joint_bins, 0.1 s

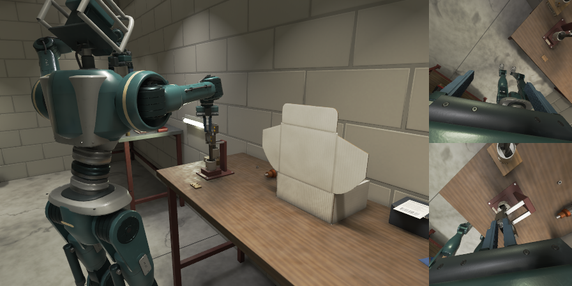R joints 95 10 -99 48 -81 87 0, 607 -101 241, -1 0 -100, 60 -80 0, 12. L joints 151 46 -123 99 131 -99 45, 389 243 488, 0 0 -100, 0 -100 0, 110. Torso joints 485. Base. Camera -564 -776 516, 85 46 -25, 47 -88 -2

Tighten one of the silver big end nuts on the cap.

129 129 127 130 129 127 174 10 128 128 128 128 128 128 128 255 128 128 128 128
